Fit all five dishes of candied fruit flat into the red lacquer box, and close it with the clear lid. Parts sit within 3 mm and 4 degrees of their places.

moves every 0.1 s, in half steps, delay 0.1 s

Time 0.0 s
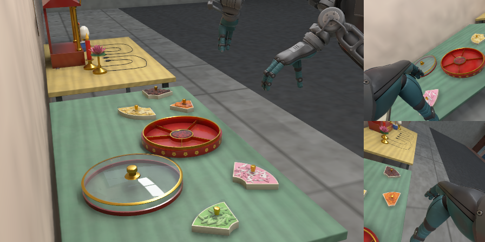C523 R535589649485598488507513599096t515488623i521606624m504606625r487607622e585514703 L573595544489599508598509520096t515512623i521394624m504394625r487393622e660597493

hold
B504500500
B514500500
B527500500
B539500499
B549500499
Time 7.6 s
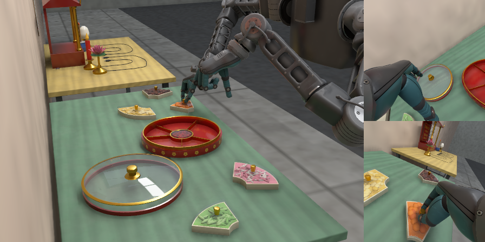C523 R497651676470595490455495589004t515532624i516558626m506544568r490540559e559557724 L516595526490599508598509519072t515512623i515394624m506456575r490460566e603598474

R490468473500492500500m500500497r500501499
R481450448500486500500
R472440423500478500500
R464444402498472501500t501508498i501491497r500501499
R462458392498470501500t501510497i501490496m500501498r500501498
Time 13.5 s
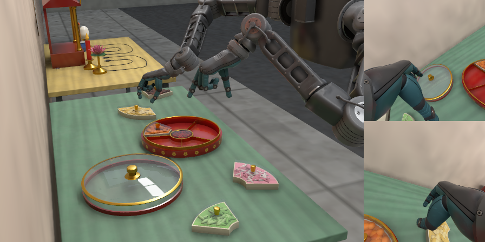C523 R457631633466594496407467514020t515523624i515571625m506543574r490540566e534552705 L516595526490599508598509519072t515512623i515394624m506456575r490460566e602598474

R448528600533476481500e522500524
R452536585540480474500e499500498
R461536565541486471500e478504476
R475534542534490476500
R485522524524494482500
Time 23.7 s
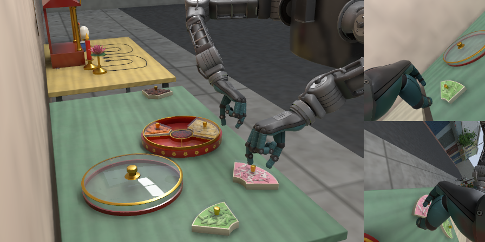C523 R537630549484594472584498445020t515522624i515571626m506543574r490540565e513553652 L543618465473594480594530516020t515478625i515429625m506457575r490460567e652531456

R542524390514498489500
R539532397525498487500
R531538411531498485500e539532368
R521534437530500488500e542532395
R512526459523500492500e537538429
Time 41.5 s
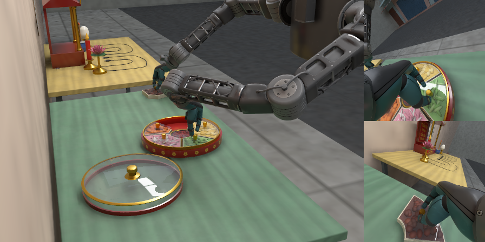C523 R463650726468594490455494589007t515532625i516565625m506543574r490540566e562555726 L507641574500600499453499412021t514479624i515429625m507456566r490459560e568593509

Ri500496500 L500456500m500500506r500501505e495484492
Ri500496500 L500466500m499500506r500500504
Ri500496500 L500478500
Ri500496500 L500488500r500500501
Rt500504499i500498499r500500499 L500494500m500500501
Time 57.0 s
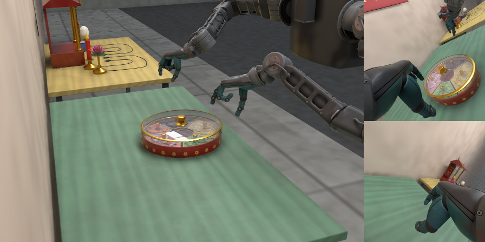C523 R479618660466594502422471556031t515515624i515579625m507543574r490540566e556555723 L531618560468594508586533461051t514499624i515409625m506456574r490460566e623611480

hold
hold
hold
hold
hold
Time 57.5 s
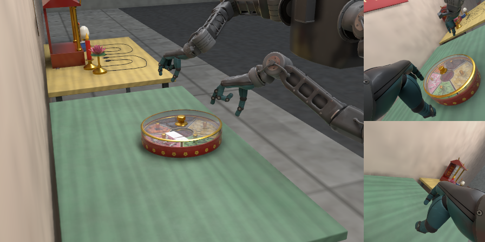C523 R479618660466594502422471556031t515515624i515579625m507543574r490540566e556555723 L531618560468594508586533461051t514499624i515409625m506456574r490460566e623611480

done
